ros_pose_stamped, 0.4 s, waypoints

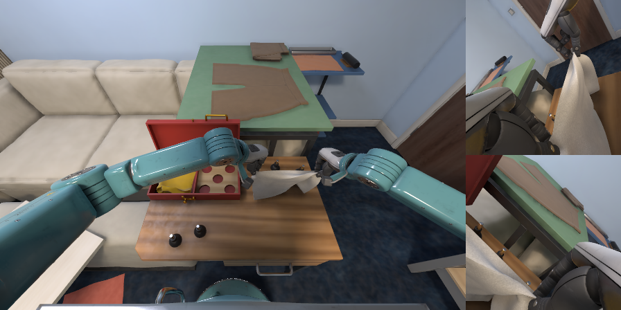R 474 -286 876, 9 0 -100, 100 0 9, 0, tips 15 39 124, 17 52 126, 6 45 63. L 471 -75 891, 6 -7 -100, -67 74 -9, 0, tips 16 -37 125, 17 -50 125, 6 -45 63. Base. Head 0 50. Camera 148 0 1352, 64 0 -76, 0 -100 0
right_pose: {position: {x: 0.4736, y: -0.2859, z: 0.8759}, orientation: {x: 0.707, y: 0.706, z: 0.030, w: 0.031}}
right_gripper: {position: 0.0000}
right_thumb: {thumb_x: 0.0148, thumb_y: 0.0391, thumb_z: 0.1244}
right_index: {index_x: 0.0165, index_y: 0.0519, index_z: 0.1257}
right_middle: {middle_x: 0.0064, middle_y: 0.0451, middle_z: 0.0625}
left_pose: {position: {x: 0.4713, y: -0.0748, z: 0.8908}, orientation: {x: -0.358, y: 0.933, z: -0.042, w: 0.015}}
left_gripper: {position: 0.0000}
left_thumb: {thumb_x: 0.0159, thumb_y: -0.0375, thumb_z: 0.1252}
left_index: {index_x: 0.0173, index_y: -0.0501, index_z: 0.1253}
left_middle: {middle_x: 0.0065, middle_y: -0.0452, middle_z: 0.0625}
base: {forward: 0.0000, left: 0.0000, turn_left: 0.000}
head: {pan: -0.001, tilt: 0.871}

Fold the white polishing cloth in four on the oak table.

right_pose: {position: {x: 0.4139, y: -0.2857, z: 0.8208}, orientation: {x: 0.707, y: 0.706, z: 0.030, w: 0.030}}
right_thumb: {thumb_x: 0.0170, thumb_y: 0.0583, thumb_z: 0.1167}
right_index: {index_x: 0.0207, index_y: 0.0308, index_z: 0.1160}
right_middle: {middle_x: 0.0065, middle_y: 0.0444, middle_z: 0.0631}
left_pose: {position: {x: 0.4068, y: -0.0749, z: 0.8309}, orientation: {x: -0.358, y: 0.933, z: -0.041, w: 0.014}}
left_gripper: {position: 0.0001}
left_thumb: {thumb_x: 0.0175, thumb_y: -0.0604, thumb_z: 0.1163}
left_index: {index_x: 0.0204, index_y: -0.0299, index_z: 0.1162}
left_middle: {middle_x: 0.0065, middle_y: -0.0452, middle_z: 0.0624}
